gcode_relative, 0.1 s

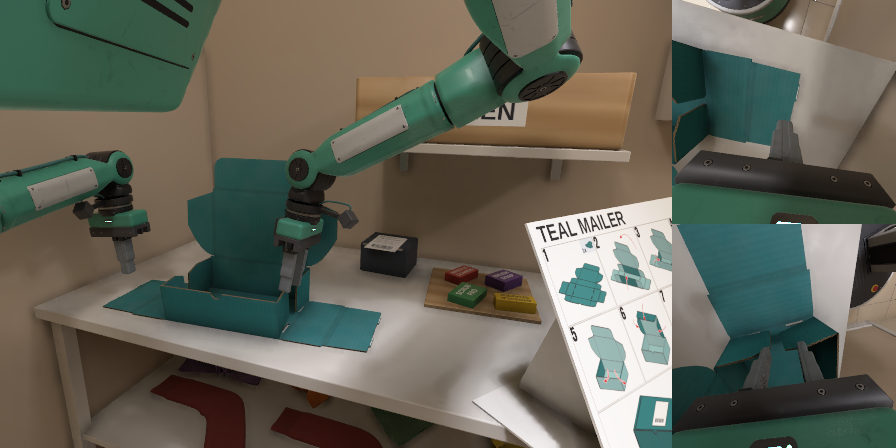R 527 -140 79, -9 18 -98, -94 31 14, 37. L 636 215 61, -3 -9 -100, 28 96 -10, 0. Base. Camera -162 -215 377, 97 -1 -26, -1 -100 2

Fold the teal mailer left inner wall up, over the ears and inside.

T1 G91 G1 X0.0 Y0.0 Z0.0 A0.0 B0.0 C0.0 S39.6
T2 G91 G1 X1.2 Y4.3 Z-9.8 A1.2 B-0.3 C0.0 S0.0
